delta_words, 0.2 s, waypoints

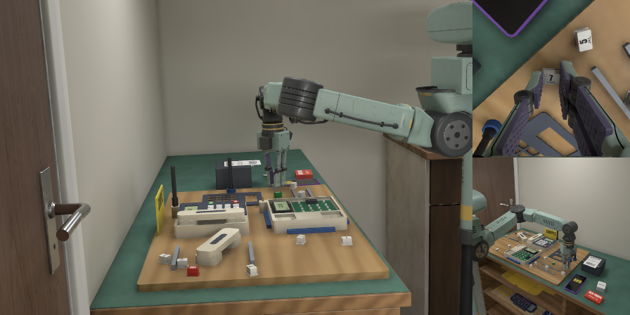R 96 392 1742, 0 100 0, 77 0 -64, 19. Base. Camera 436, -1 18 98, 100 5 0

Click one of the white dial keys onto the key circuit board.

R right 1 up 14 near 4 ccw 2 close 6
